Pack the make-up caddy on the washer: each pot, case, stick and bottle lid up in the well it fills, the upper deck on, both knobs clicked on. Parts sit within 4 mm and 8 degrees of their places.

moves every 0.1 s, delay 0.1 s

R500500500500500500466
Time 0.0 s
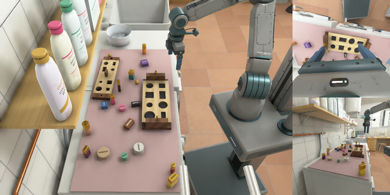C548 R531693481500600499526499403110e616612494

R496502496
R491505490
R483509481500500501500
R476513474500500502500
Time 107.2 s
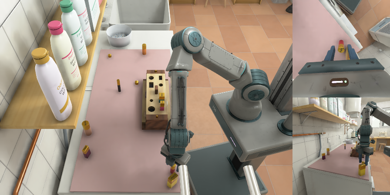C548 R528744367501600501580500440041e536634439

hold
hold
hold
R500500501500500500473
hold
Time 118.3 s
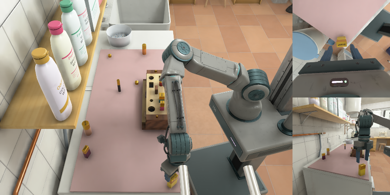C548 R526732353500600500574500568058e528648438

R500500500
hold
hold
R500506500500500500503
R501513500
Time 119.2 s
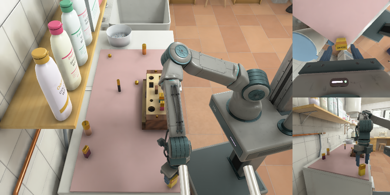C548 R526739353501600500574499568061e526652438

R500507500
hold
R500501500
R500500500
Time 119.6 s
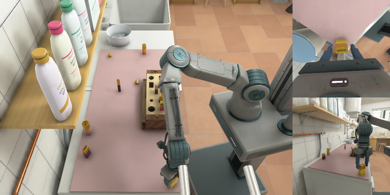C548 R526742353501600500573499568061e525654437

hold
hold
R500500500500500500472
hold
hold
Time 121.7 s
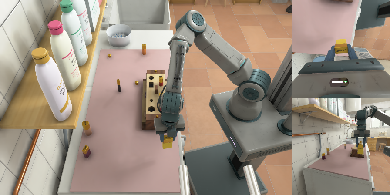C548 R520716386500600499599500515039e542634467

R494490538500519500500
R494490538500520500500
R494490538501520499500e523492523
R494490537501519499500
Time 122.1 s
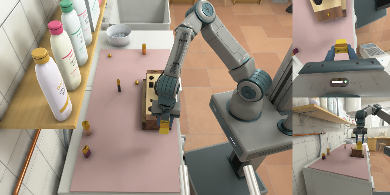C548 R517712402500600499599500487039e552629478

R493491537500519500500
R494491538500519500500
R494490538500519500500
R493490538501519500500
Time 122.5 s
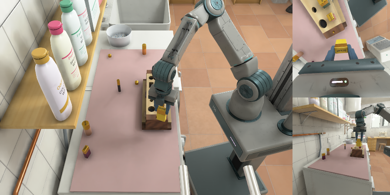C548 R515708417501600499592499461039e562625486

R494490537501520500500e523494513
R494490537500520500500
R494490538500520500500
R493490538500519500500
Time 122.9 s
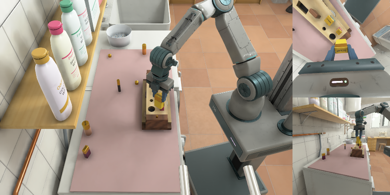C548 R512704433501600499577499437039e572623491

R493490537500519500500
R494491538500519500500
R494492538501520500500
R494492538501520500500
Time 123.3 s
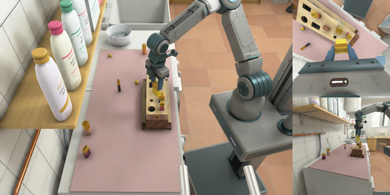C548 R509700448501600499557499418039e580621494

R493493537500520500500e512499505
R494496538500519500500e509501507
R494500539500519500500
R493505538501519500500
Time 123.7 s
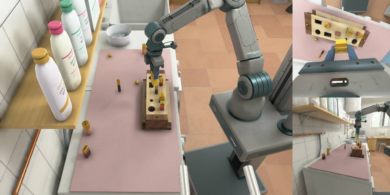C548 R506698464501600499532499405039e585620496

R494512537501519500500
R494521532500517500500
R496529525500514500500
R497533516500509500500
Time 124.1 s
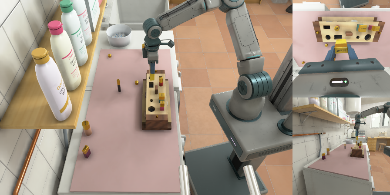C548 R504705478501600499507499400039e586622499

R499530508
R500524503
R500516501501501501500
R500509500
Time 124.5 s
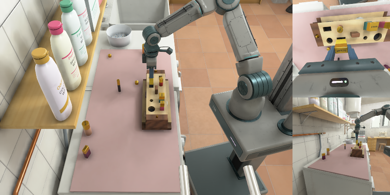C548 R503716481501600499501499400039e584626502

R500504500500500500500
hold
R500500500
R500500499
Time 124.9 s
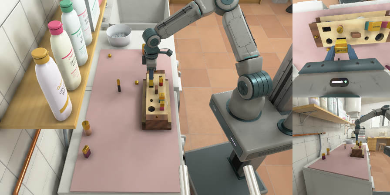C548 R503718481501600499501499400039e583627503

hold
hold
hold
R501501500
R501503499
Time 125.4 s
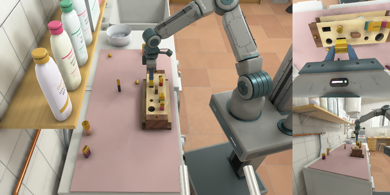C548 R503718481501600499501499400039e583627502

R501504499
R501505499
R501505500
R500505500
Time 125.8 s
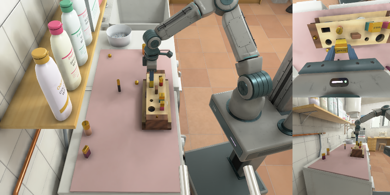C548 R504720480501600499501499400039e582628503

R500505500
R500505500
R500507500
R499500500
hold
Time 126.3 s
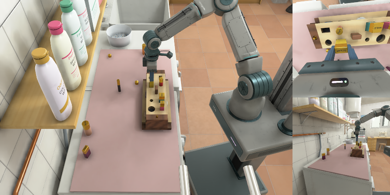C548 R504721480501600499501499400039e582628503

R500500500
hold
hold
hold
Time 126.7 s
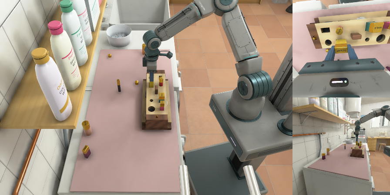C548 R504721480501600499501499400039e582628503

R500497500
R500495500
R500493500
R500494500
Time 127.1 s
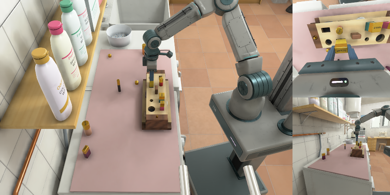C548 R504720480501600499501499400039e582628503

R500497500
R500501500
R500502500
hold
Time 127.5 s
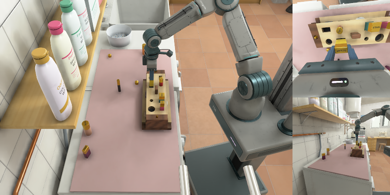C548 R503719480501600499501499400039e583627503

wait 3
R500501500
R500503500
R500505500499500501500
R500505500
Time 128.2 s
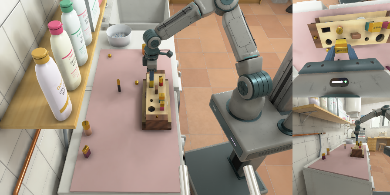C548 R503720480501600499501499400039e583628503

R501505501
R500505500
R500505500
R500505500
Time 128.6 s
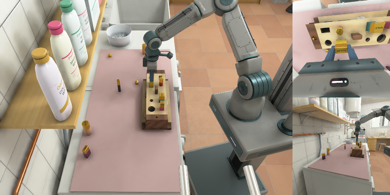C548 R503722480500600498501498400039e583629504

R500505500
R500506500
hold
R501502500
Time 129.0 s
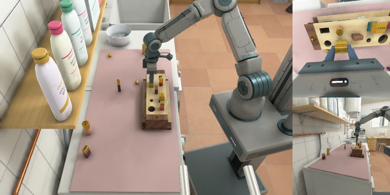C548 R503724481500600498501498400039e582629504

hold
hold
hold
R500500500500500499515
hold
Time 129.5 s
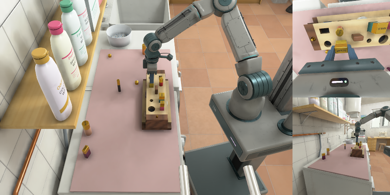C548 R504724481500600498501498400039e582630504

hold
hold
R500495500
R499486499500500501500
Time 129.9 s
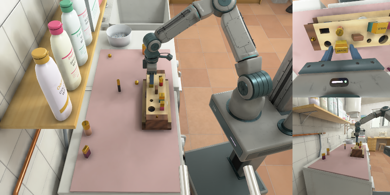C548 R504725481501600498501498400054e581630504

R494476495
R487470490500499502500
R475472481500499503500
R465481473500499503500
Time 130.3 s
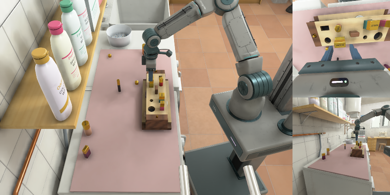C548 R501716479499600498501498400054e582627502

R458490466500499503500
R455499464500499504500
R455504464500499505500
R456507465500498505500
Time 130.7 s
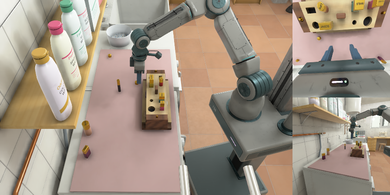C548 R485711466495600498503498400054e569629496

R456510465500498504500
R456512465500499504500
R456512465501499505500
R456512465500499505500
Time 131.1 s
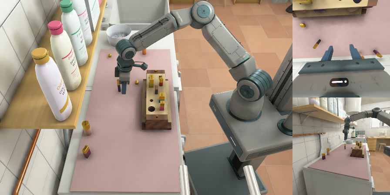C548 R468715452490599498505498400054e553636487

R457512466500498505500
R456512466500498505500
R456512466500499505500
R456512465500499505500
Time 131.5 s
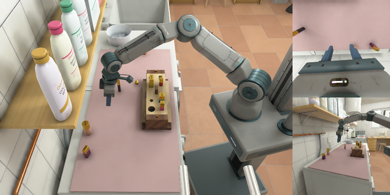C548 R450720437484599498507499400054e539645476

R458512467500499505500
R461511469500499504500
R466510474500499504500
R473509479500499503500
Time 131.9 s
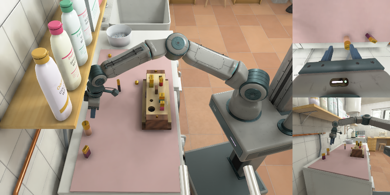C548 R433726424479598497508499400054e527657459

R481509487500499503500
R490508493
R496506498
R499503500
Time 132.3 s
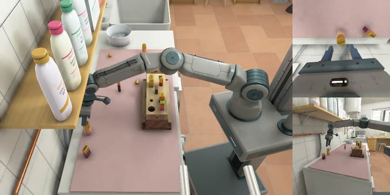C548 R425730417476597497509499400054e522665449

hold
R500501500
hold
hold
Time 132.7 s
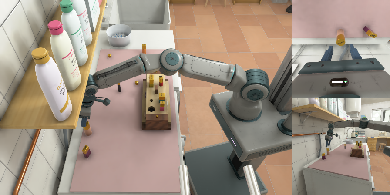C548 R425731417476597497509499400054e522666449

hold
R500506501
R500513501
R500519501
R500520500
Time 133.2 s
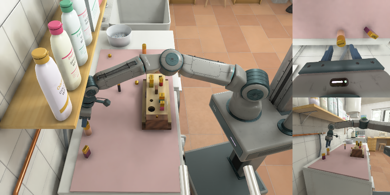C548 R425733417476597497509499400054e522667449

R500517500
R500513500
R500507500
hold
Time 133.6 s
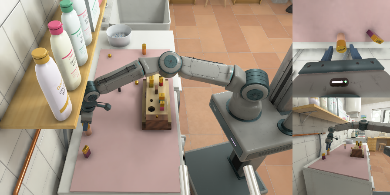C548 R425740417476597497509499400054e521670449

R500501500
hold
hold
hold
R500499500500501500473
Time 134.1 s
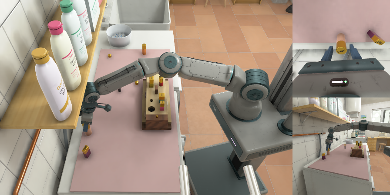C548 R425741417476597497509499400054e521671449

hold
R500500500
hold
R501497501
R502492501500499500493
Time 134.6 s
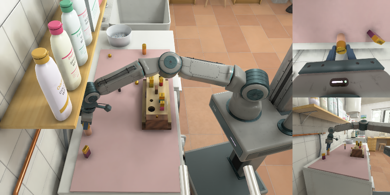C548 R425741417476597497508499400032e521671449

R507486502
R517482504500500500500
R529480508500501500504
R540480512500502500500
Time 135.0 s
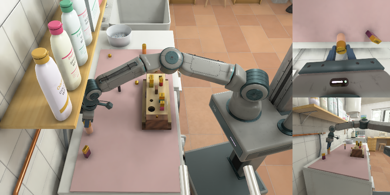C548 R428737418476597497509499400032e523666454

R548482513500503500500
R551484513e530456532
R551484513499502499500e532458527
R550484514499502498500e533462524
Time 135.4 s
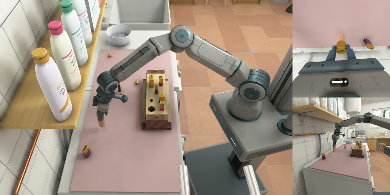C548 R446729423474597498506500400032e534648469

R551484514500503499500e535464521
R551484513
R550483513500502499500
R550483514500503499500
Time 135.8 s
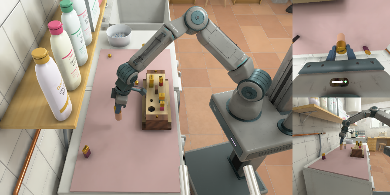C548 R466722428474597499503499400032e549632477

R550484513500503499500
R550484513500502499500
R548485512500502499500
R545487512500502500500
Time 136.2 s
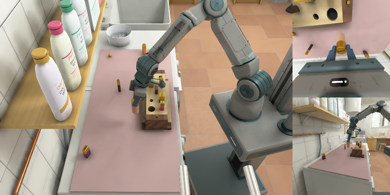C548 R486715434475597500500499400032e566619482

R537493510500502500500
R527501507
R515507504
R506509502
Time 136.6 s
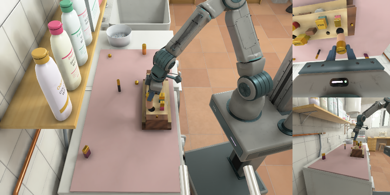C548 R502712438474597500497500400032e580611482

R501507500
R500504500
R500502500
hold
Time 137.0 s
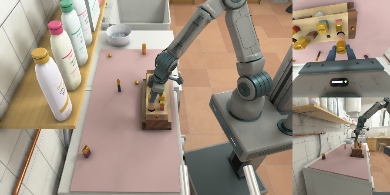C548 R503715439475597500497499400032e580611482

hold
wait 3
R499501500
R499503500
R499504500500501500500
